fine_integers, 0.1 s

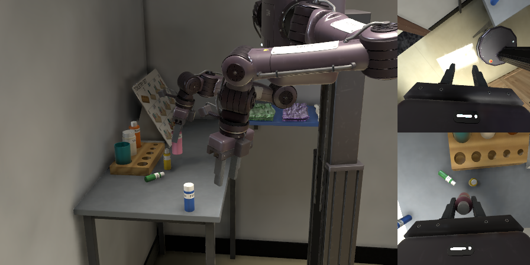R 412 -205 143, 25 -6 -97, -23 -97 0, 36. L 306 360 232, 11 -13 -98, -76 -65 0, 41. Base. Camera 440 1358 688, -7 -94 -32, -100 8 -2
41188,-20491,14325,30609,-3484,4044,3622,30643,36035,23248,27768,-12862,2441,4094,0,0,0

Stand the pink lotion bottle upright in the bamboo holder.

43603,-20410,14777,30610,-3489,4066,3048,30610,36019,23265,27771,-12860,2441,4094,-5,-1,-1
